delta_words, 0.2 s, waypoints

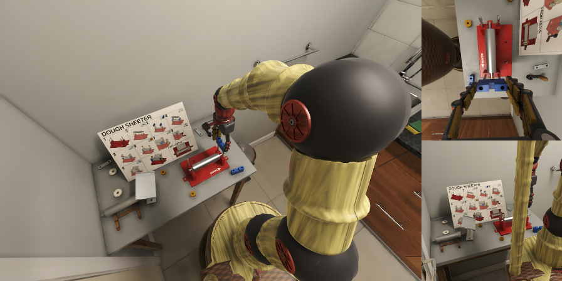R 53 669 449, 0 100 1, -49 -1 87, 71. Base. Camera 1733, 0 82 57, 100 0 0

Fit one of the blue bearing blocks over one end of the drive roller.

R down 10 away 1 tipaway 0 close 9 B500500500
